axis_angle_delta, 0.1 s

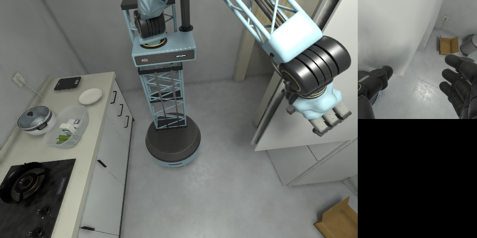R 704 515 540, -22 54 -81, 93 38 0, 93, tips 0 -59 176, 30 58 178, 0 58 178, -30 58 178. Camera 1026 102 976, -62 -1 -78, 9 99 -8

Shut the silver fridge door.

position: -2.1 3.1 0.1; rotation: 0.43 -0.78 -0.45 0.3; thumb: 0.0 0.0 0.0; index: 0.0 0.0 0.0; middle: 0.0 0.0 0.0
